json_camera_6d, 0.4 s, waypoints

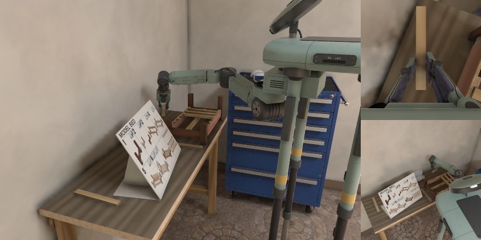R -105 -69 1770, -4 68 73, 100 1 4, 23. Base. Camera 660, -2 -93 -36
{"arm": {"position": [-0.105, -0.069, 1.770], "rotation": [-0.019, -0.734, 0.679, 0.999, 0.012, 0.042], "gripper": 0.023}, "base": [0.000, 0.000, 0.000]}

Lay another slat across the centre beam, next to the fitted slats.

{"arm": {"position": [-0.020, -0.097, 1.713], "rotation": [-0.382, -0.686, 0.619, 0.883, -0.074, 0.463], "gripper": 0.000}, "base": [0.000, 0.000, 0.000]}
